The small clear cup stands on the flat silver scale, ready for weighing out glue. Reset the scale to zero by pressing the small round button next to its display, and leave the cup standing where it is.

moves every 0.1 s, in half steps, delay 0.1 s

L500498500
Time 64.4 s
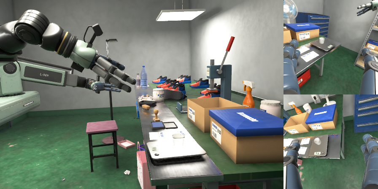C509 R487510398581550532520527406126t500425646i512574647m488574647e416485389 L451538544561507421422492438126t500575645i512426647m488426647e397527574

R502504504497498500500
R506510509492496501500
R513522517484492501500
R517532525476488502500
R522542531469484502500
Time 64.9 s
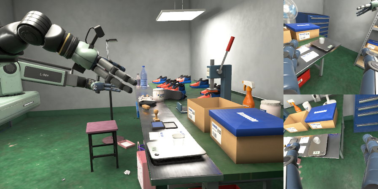C509 R488512399580551531522523405126t500425646i512574647m488574647e417485390 L451538544561507421422492438126t500575645i512426647m488426647e397527574

R525548536463482503500
R528554540459480502500
R528556543458480504500
R528556543458478504500
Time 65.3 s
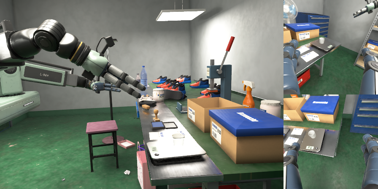C509 R492520405576558528531505405126t500425646i512574647m488574647e422488395 L451538544561507421422492438126t500575645i512426647m488426647e397527574

R528556543458478504500
R528556543459478502500
R528556543459480502500
R528558543459480502500
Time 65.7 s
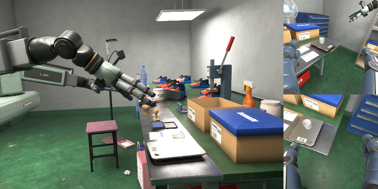C509 R497531413572566522544481412126t500425646i512574647m488574647e430493406 L451538544561507421422492438126t500575645i512426647m488426647e397527574

R528556543459480502500
R528556543458480504500
R528556543458480504500
R528558543458480504500
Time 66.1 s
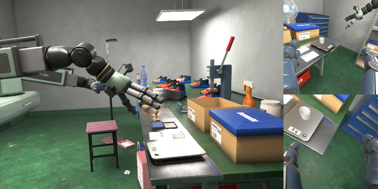C509 R501539419569571514553464423126t500425646i512574647m488574647e434497413 L451538544561507421422492438126t500575645i512426647m488426647e397527574

R528556543459478502500
R526556542460480503500
R526552539463480503500
R521548535466484502500
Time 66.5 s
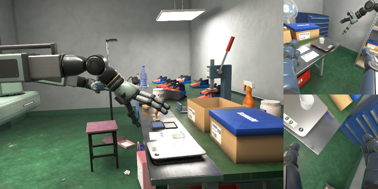C509 R506549426567574505562448441126t500425646i512574647m488574647e440503423 L451538544561507421422492438126t500575645i512426647m488426647e397527574

R520540530472486501500
R515530523476488502500
R511520518483492503500
R507512510489494502500
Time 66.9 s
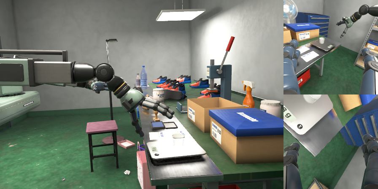C509 R509556431566575497567440456126t500425646i512574647m488574647e444509431 L451538544561507421422492438126t500575645i512426647m488426647e397527574

hold
R500502500
hold
hold
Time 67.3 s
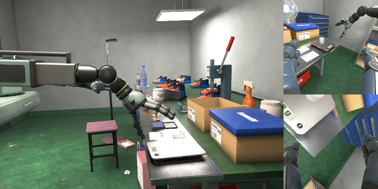C509 R510558432565576495569438461126t500425646i512574647m488574647e445510433 L451538544561507421422492438126t500575645i512426647m488426647e397527574

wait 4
R501498498
hold
hold
hold
R508506503
R518514509
R531526515
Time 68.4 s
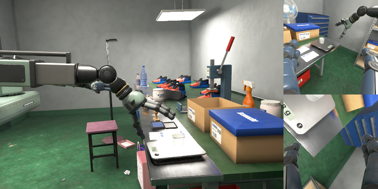C509 R510558432565576495569438461126t500425646i512574647m488574647e446510433 L451538544561507421422492438126t500575645i512426647m488426647e397527574

R540534520
R548544523
R551552525
R548554523
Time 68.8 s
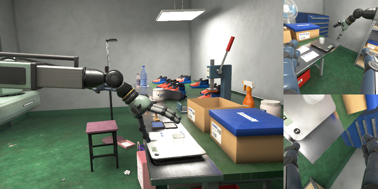C509 R517565436565576495569438461126t500425646i512574647m488574647e454516436 L451538544561507421422492438126t500575645i512426647m488426647e397527574

R539550518
R525542513
R514534508
R508528503
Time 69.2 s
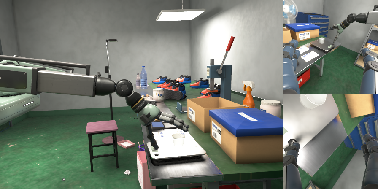C509 R523572438565576495569438461126t500425646i512574647m488574647e459522438 L451538544561507421422492438126t500575645i512426647m488426647e397527574

R503526500
R501520498
R500516500
R500512500
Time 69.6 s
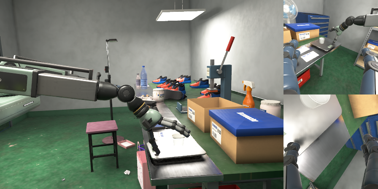C509 R524576439565576495569438461126t500425646i512574647m488574647e460525439 L451538544561507421422492438126t500575645i512426647m488426647e397527574

hold
hold
Rt500497499
hold
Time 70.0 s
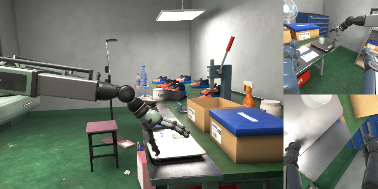C509 R524577439564576496569439461126t500427646i512574647m488574647e460525438 L451538544561507421422492438126t500575645i512426647m488426647e397527574

hold
R501498498t500496498
R500484497
R494458498t500495498
R484434501
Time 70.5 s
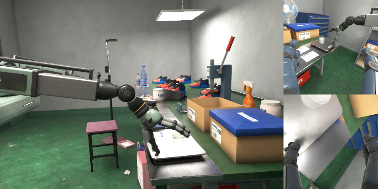C509 R524576439565576496569439461126t500425645i512574647m488574647e460525438 L451538544561507421422492438126t500575645i512426647m488426647e397527574

R469412502t500500501
R452402504t500502501
R435400504
R425406504t500502500
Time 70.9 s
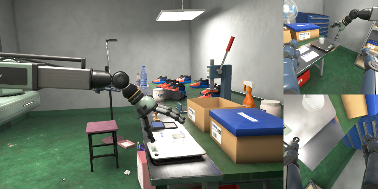C509 R518562439565576495569438461126t500424645i512574647m488574647e455515439 L451538544561507421422492438126t500575645i512426647m488426647e397527574

R425422504
R432440505
R448458504
R463472503
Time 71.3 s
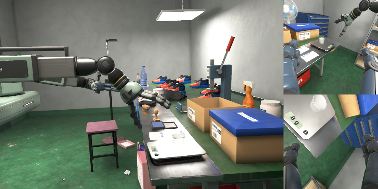C509 R506549440565575495568438461126t500425645i512574647m488574647e443504439 L451538544561507421422492438126t500575645i512426647m488426647e397527574

R480484500
hold
hold
hold
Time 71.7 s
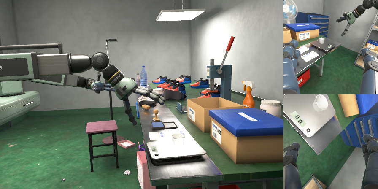C509 R503547441565576495569438461126t500425645i512574647m488574647e438501439 L451538544561507421422492438126t500575645i512426647m488426647e397527574

hold
hold
hold
hold
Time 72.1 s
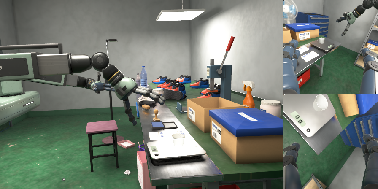C509 R503547440565576495569438461126t500425645i512574647m488574647e438501439 L451538544561507421422492438126t500575645i512426647m488426647e397527574

hold
hold
hold
hold
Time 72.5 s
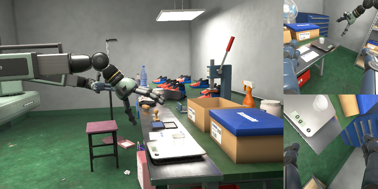C509 R503547440565576495569438461126t500425645i512574647m488574647e438501439 L451538544561507421422492438126t500575645i512426647m488426647e397527574

done
